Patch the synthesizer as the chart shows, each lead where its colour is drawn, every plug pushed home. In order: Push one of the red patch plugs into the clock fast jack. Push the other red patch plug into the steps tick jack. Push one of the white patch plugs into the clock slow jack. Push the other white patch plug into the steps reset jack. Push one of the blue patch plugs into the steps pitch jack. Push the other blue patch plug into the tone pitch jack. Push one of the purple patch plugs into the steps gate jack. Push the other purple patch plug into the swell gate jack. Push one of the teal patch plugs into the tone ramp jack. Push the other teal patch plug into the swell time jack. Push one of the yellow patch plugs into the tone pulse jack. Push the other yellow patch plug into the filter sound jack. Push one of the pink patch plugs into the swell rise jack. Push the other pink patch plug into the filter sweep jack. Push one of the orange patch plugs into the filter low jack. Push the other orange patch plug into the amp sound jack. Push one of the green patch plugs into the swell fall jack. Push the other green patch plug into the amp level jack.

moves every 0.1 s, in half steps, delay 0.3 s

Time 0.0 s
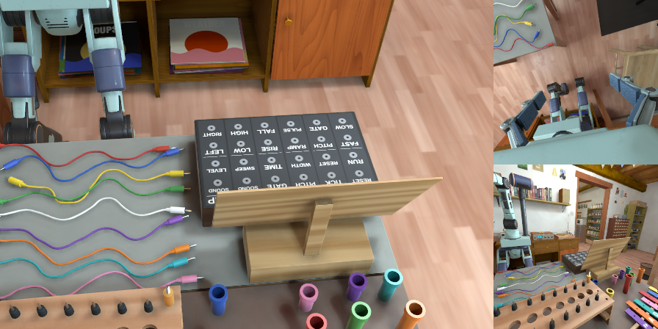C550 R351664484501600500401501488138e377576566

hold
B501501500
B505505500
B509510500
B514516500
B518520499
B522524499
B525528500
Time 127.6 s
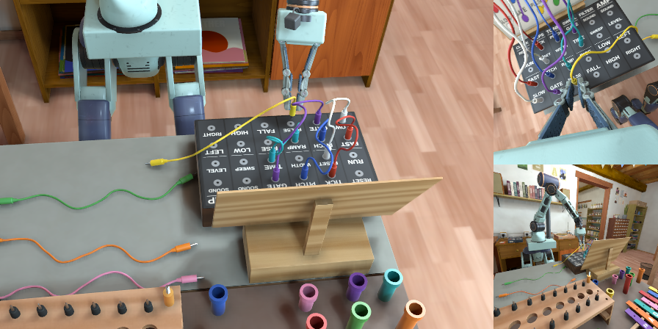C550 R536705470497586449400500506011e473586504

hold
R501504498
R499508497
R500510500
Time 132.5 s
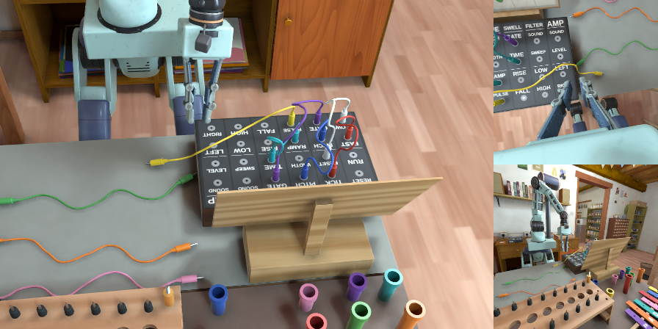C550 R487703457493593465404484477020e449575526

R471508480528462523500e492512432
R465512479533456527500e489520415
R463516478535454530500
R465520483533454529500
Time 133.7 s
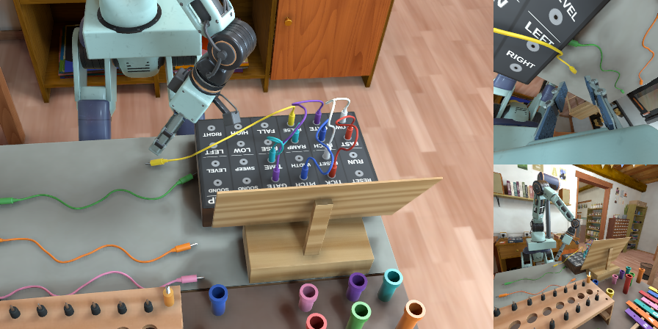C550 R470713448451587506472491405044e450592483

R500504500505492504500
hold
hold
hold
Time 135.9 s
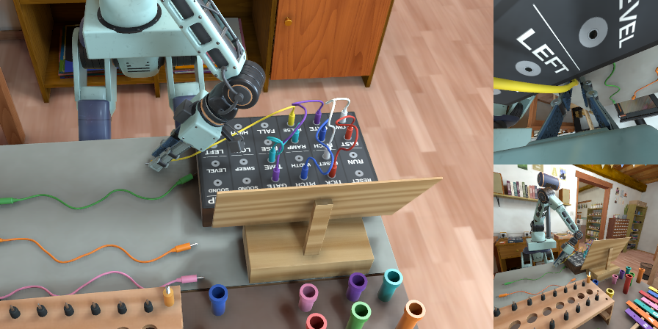C550 R467727447441580507489500401021e457605469

hold
hold
R500494500
R500484500501500498500
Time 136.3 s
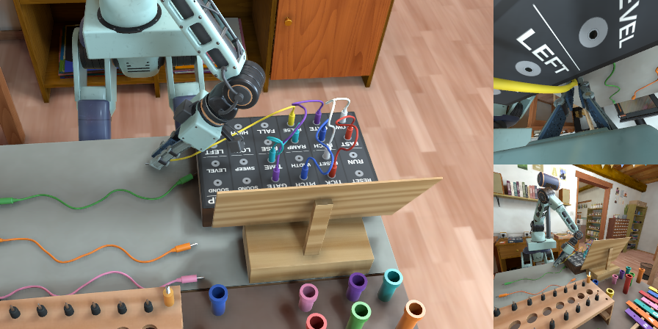C550 R467727447441580507489500401011e457606469

R503466499499500489500
R506446495498498479500
R514426490497498468500
R525414481497498457500
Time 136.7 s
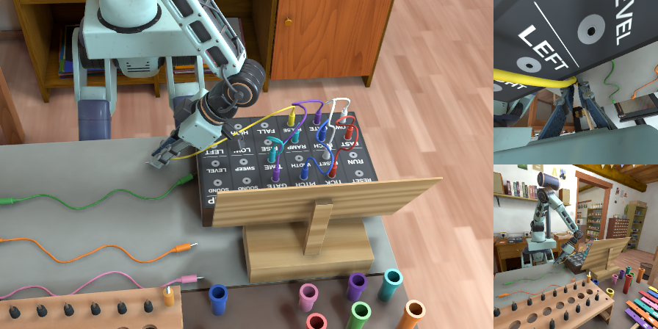C550 R467725447441581507489500401011e456604470

R541414471497500449500
R557424463496500446500
R572442456497498449500e451486531
R584462453497496449500e454504498
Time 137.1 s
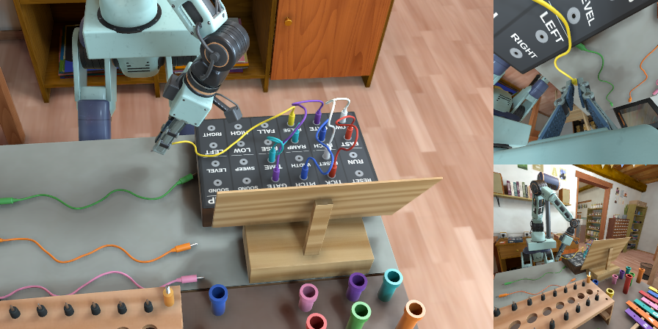C550 R471711445461592504491500400011e444590484

R591488451496498446500e453518477
R594510454495498442500
R588524460495498442500
R570532469496498446500
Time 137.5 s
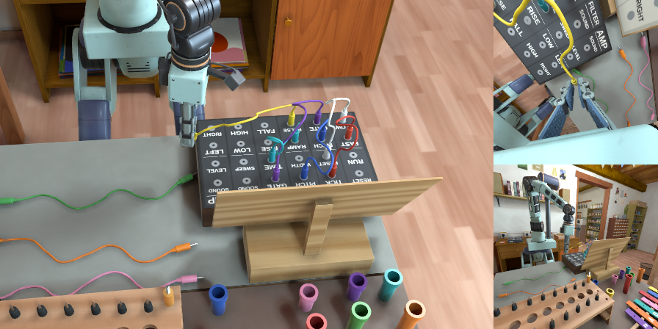C550 R486697436500600501493501400011e434586492

R552534483497498457500
R532528491497500470500
R520518498499500483500
R508508500500500492500
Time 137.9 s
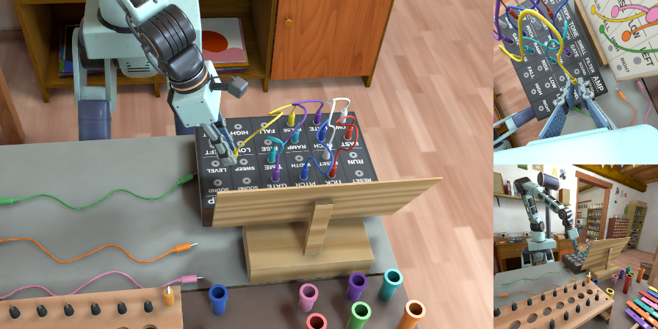C550 R504701428540592499495501400011e421595482

hold
hold
hold
hold
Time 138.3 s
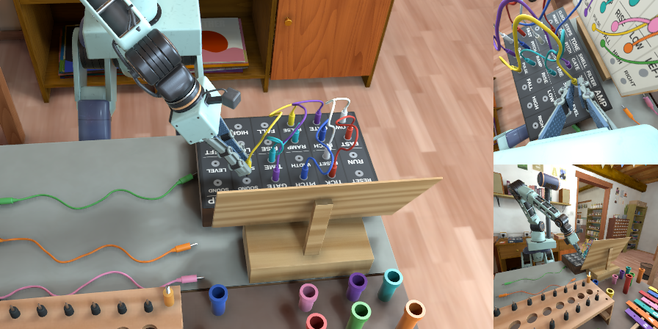C550 R509704426553585498495500400011e414602477

R500506500
R498510499499500497500
R498512499499500496500
R497514501500500494500
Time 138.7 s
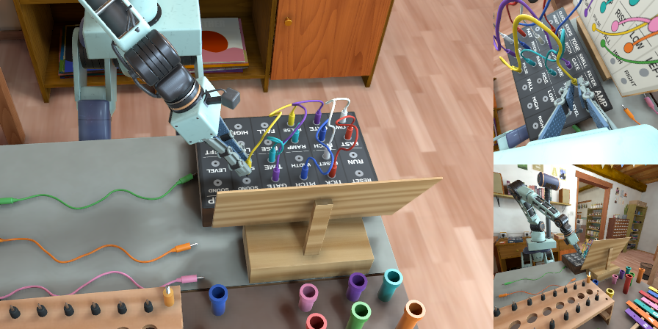C550 R509704426553584498495501400011e414602477

R500514500
R500512500
R500508500
R500506500
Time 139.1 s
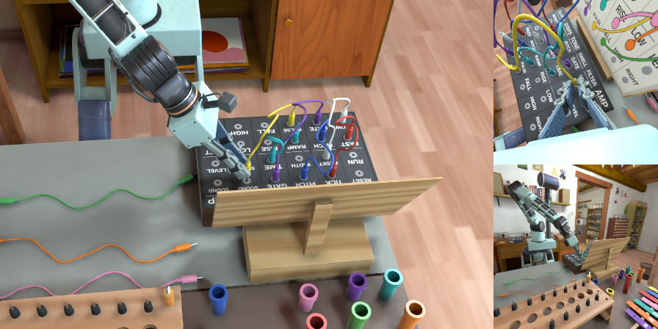C550 R509707426556583497495500400011e411605476

hold
hold
R500508500
R500514500
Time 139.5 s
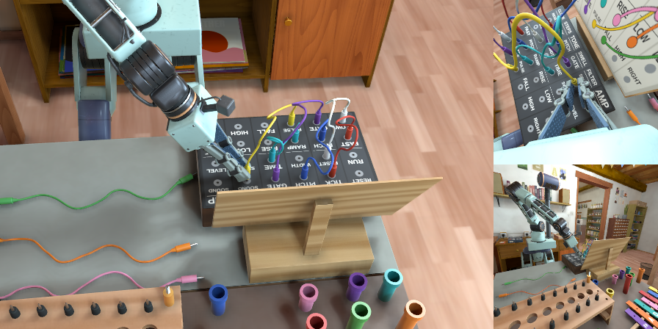C550 R509709426557582497495500400011e411606475

R500522500
R502528501
R500528500
R500530500
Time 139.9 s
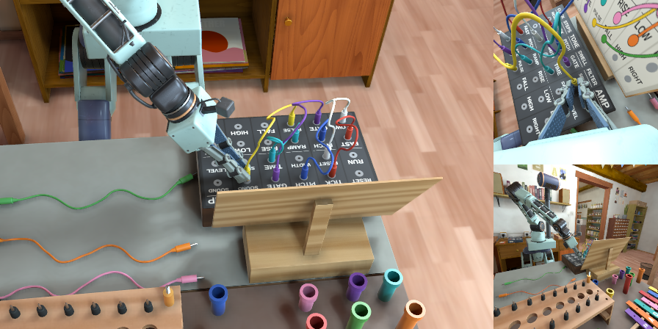C550 R509710426557582497495500400011e411606475

R500526500
hold
hold
R500514500
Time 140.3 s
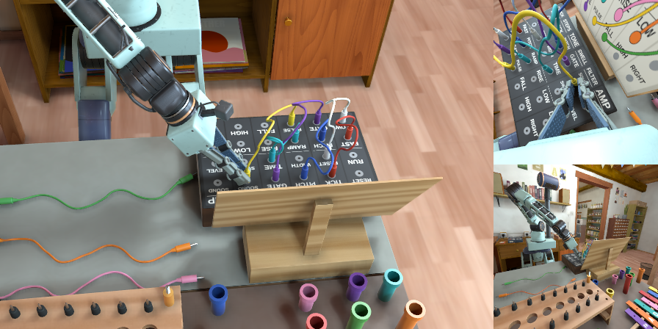C550 R509711426558582497495500400011e410608474

R500506500501500504510
R500504500501500504509
hold
hold
R500498500
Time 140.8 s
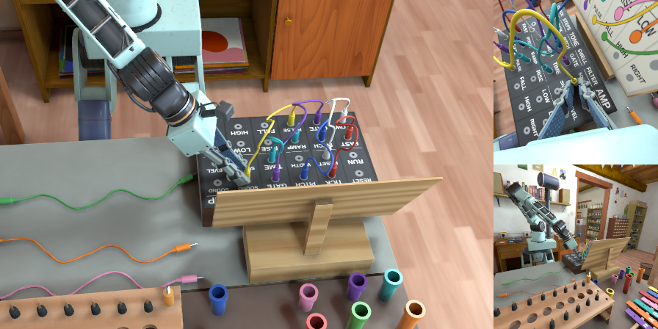C550 R509712426557582497495500400017e410607474

R496492501
R489484501502502501500
R481476500506506500500
R473468498513512500500
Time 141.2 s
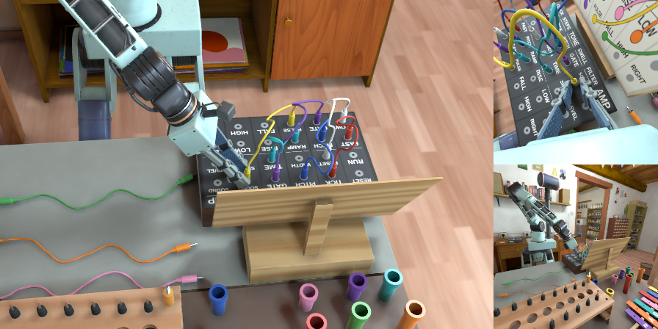C550 R509711426556583497495500400020e411607474

R463464497522524503500
R459462496532532504500
R459466491539538504500
R457472484543544503500
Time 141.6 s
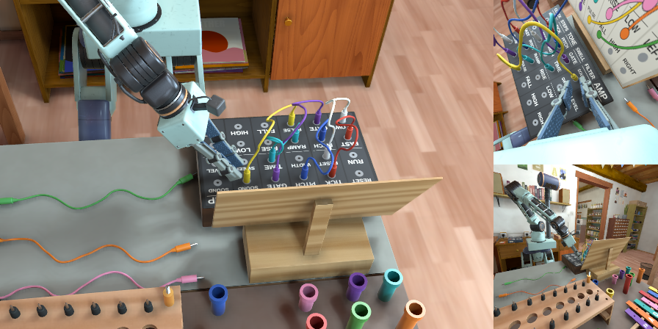C550 R504706426556583499488507401020e409604477

R456476480543548503500
R458480474541548502500
R459484470541548502500
R460488469541548502500
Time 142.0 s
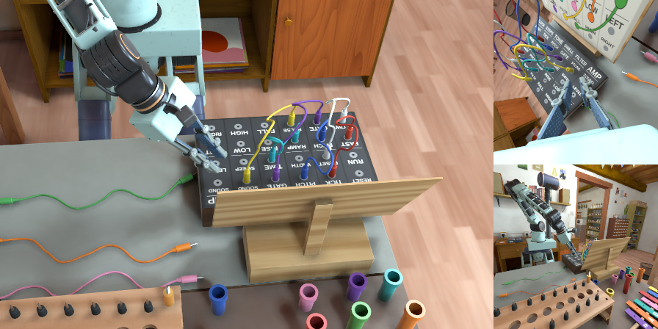C550 R495698424554584507458534416020e410600481

R459492462539550502500
R462496461539548502500
R466500460540548500500
R469504457538548499500
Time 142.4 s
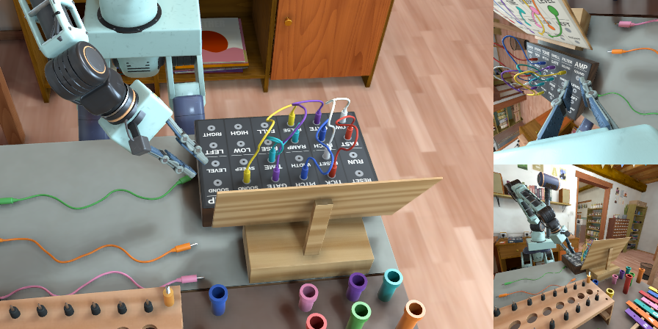C550 R485695417556582513432555451020e411601480

R472508456538550499500
R472512454539550497522
R478514456539548497500
R483518455539548495500
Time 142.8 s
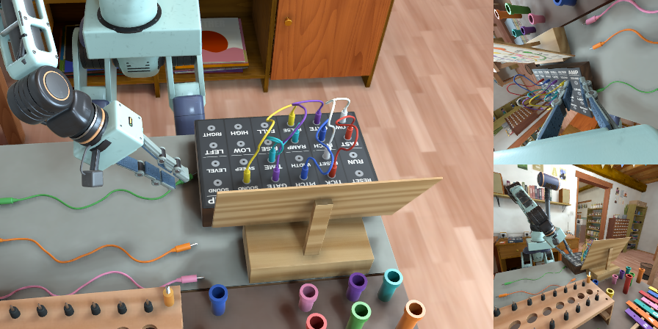C550 R478695408562577515422563497020e411605475

R489522455540550494500e491540474
R490524457538550493500e489540476
R494528458538548493500
R502532461538546491500
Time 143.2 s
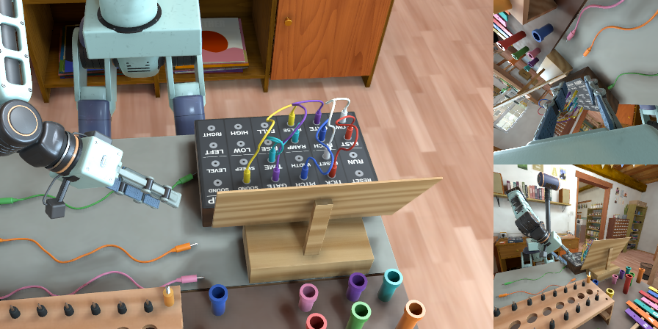C550 R474698398569571514431558543042e411613468

R507536463541548490500
R511538466541548490500
R518542468541548490500
R523546472541544490500
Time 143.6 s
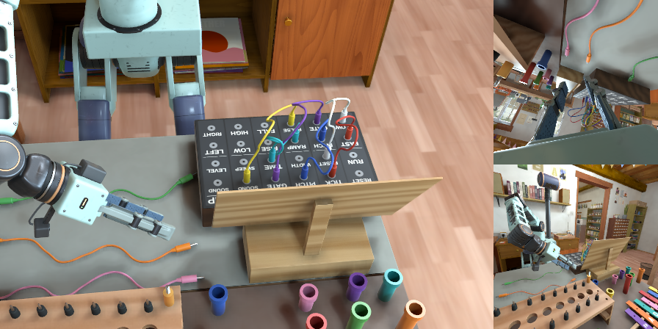C550 R473704388577563508457542580042e410623463

R526544477537540488500
R522538482530534491500
R518526489523524494500
R515516492514516496500
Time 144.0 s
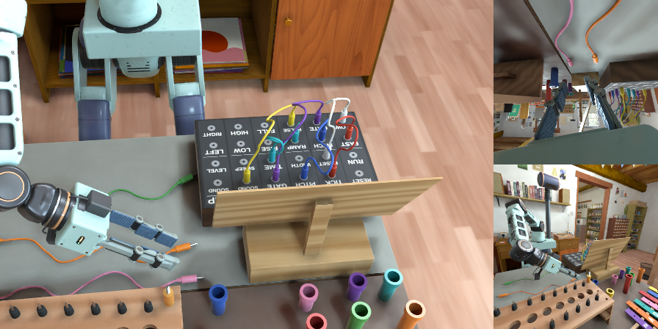C550 R477714382583555499491515598042e411631458

R508508496
hold
R500500500500500500500
hold
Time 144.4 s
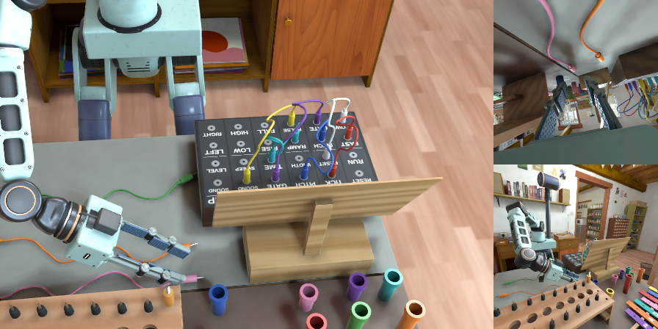C550 R481719379585552494507500600042e411635456

R500500500500500500481
R502504501500496500500
R504510499500492500500
R509516499500488500500
R511522499500486500500
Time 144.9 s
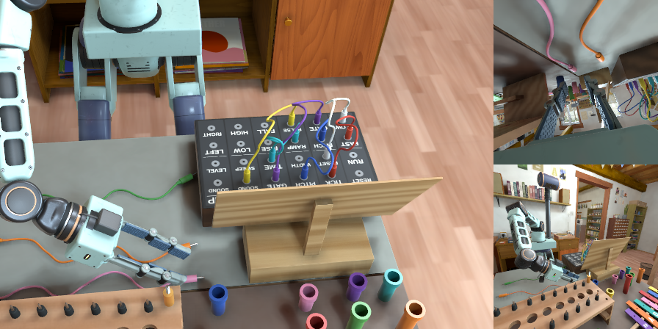C550 R481719379585552494508500600039e411635456

R511528499499488502500
R509528499500490500500
R504522499500494500500
R501520498
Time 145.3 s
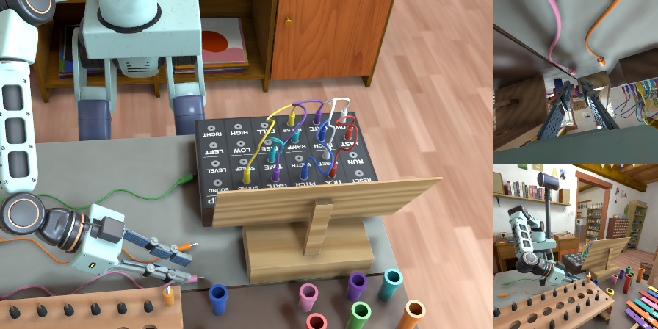C550 R483722379586552501499500600023e414641453

R500512500
R502508501
hold
hold
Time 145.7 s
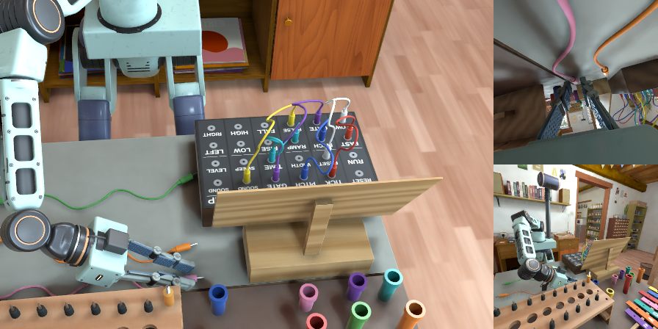C550 R484728379585552505494500600023e417647451

R500504500500500500490
R500504500500500500490
R502504501500500500490
R500504500500500500487
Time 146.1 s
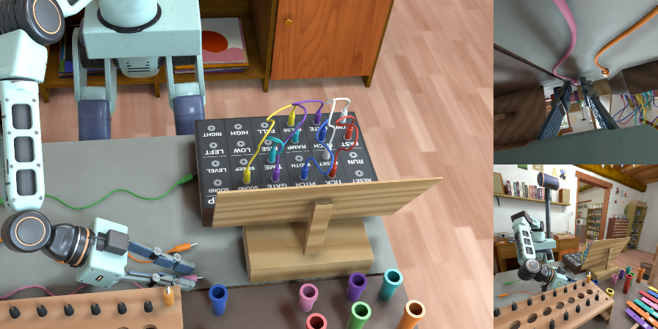C550 R484728379585552505495500600023e417648451

hold
hold
hold
hold
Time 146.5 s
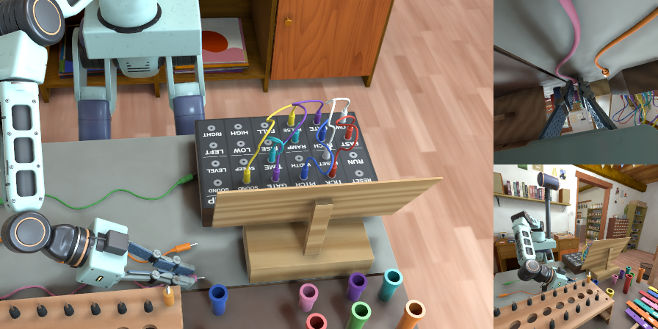C550 R484728379586552505494500600012e417648451

R500500500
R500492500499500502500
R498478508499498504500
R492462519495494509500
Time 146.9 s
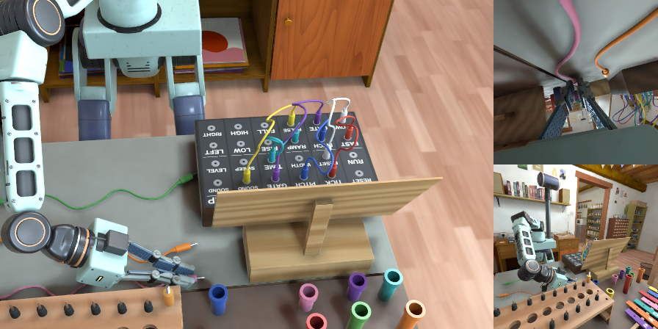C550 R484728379586552505494500600011e417648451

R487452536489490515500
R481448555485486522500
R476448570483480528500
R478448579480476531500
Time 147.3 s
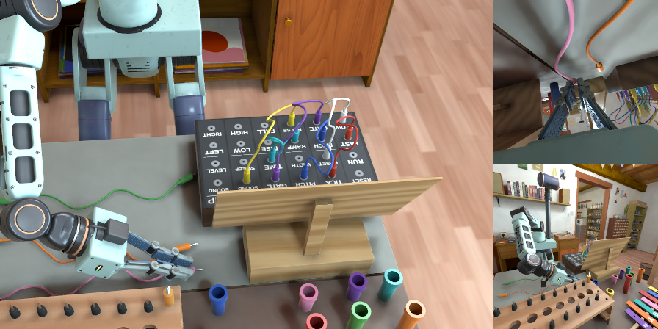C550 R483723382583556506491503600011e416642452

R482450584479472533500e524384570
R490452587479470535500e535394576
R499454590477468535500
R509458591477466533500
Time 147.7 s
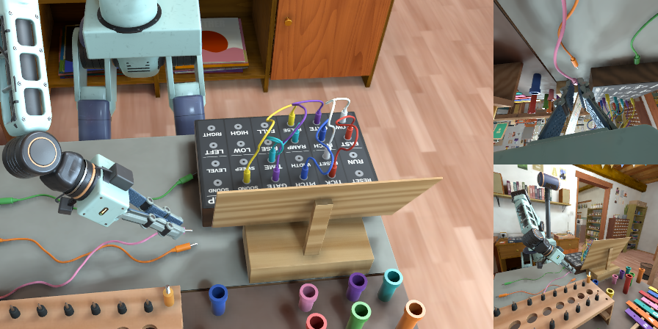C550 R478712397568573506476514596011e418616464

R518460589478464531500
R527464588479462527500
R538468587480460525500
R543474583480460523500
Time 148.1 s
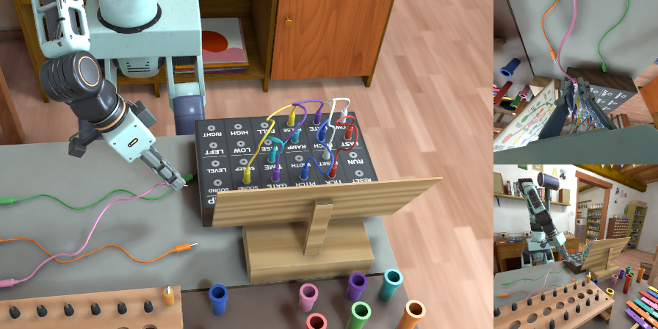C550 R478702417546589505450521584011e427594482

R555480580481458521500
R564484577480456519500
R570492570477454514500
R575500563475454513500
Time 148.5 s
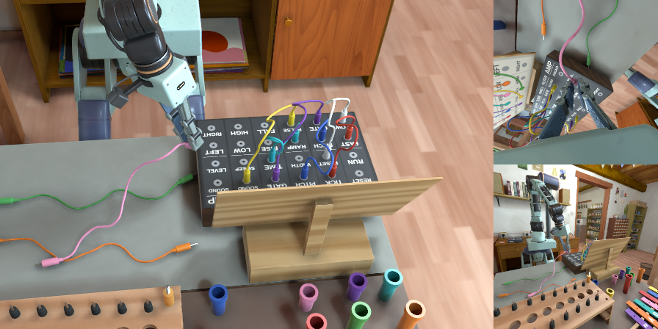C550 R486696436527596500423522561011e438581501

R576508551471454512500
R578516539467452513500
R569520528465456512500
R558524516463460511500
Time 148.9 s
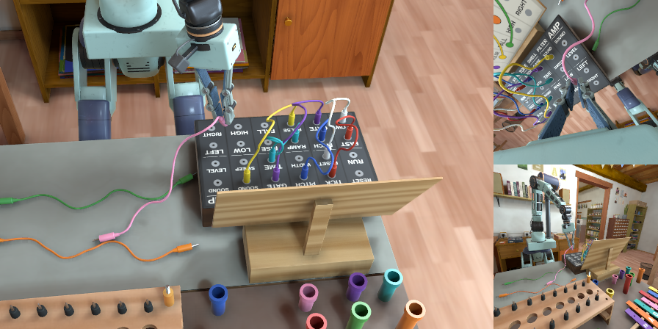C550 R502695451517598489406519526011e446577515

R550526507463464512500
R541526502463468512500
R530522497467476511500
R520516496477482507500
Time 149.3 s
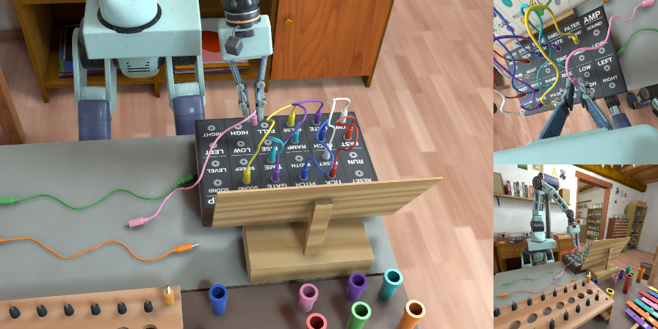C550 R516700456514593468401512490011e451577518

R510510495486490504500
R503504497493496502500
hold
hold
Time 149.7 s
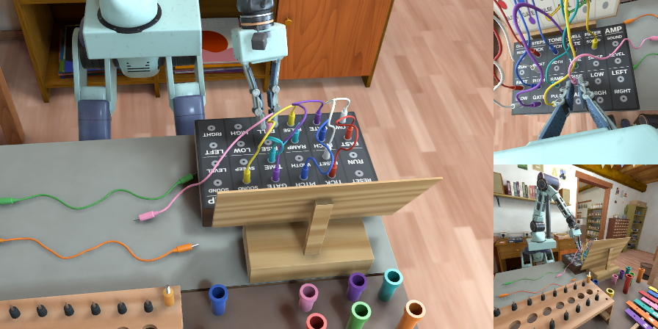C550 R522705456515586451404501472011e459578516

hold
hold
R500504500498500499500
R500508500
R500512500
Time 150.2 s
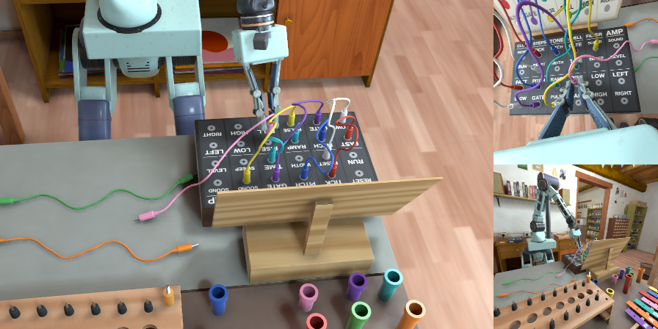C550 R522705456515585450404500471011e460579515

R500514500498500499500
R500514500
R500510500
R498508499
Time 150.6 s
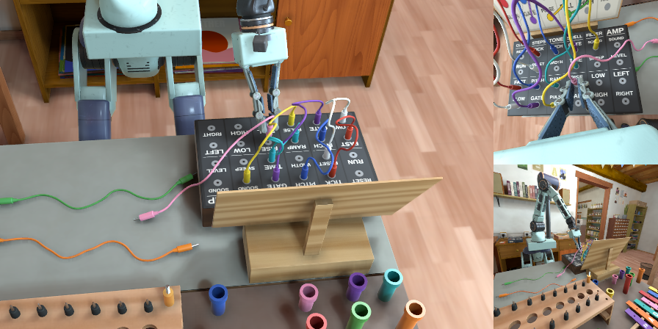C550 R522707455515585449404500471011e461579514

R497506501
R500504500
hold
hold
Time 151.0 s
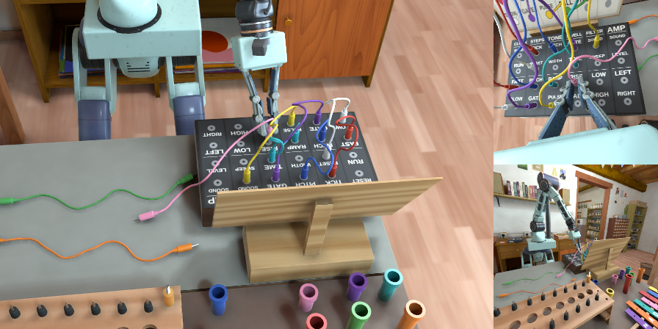C550 R522709456516584448404500471011e463580512

R500508500
R500514500
R500522500
R500526500
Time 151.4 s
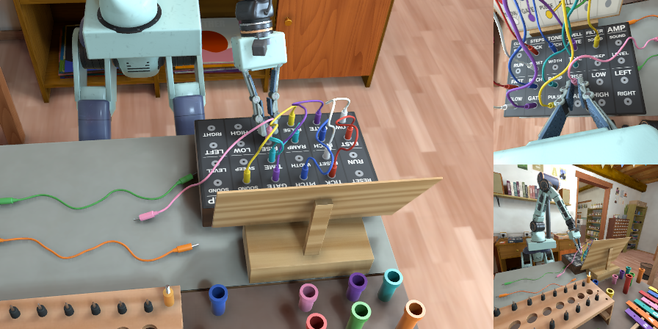C550 R522709456516584448404500471011e463580512

R500526500
R501528498
R500522500
hold
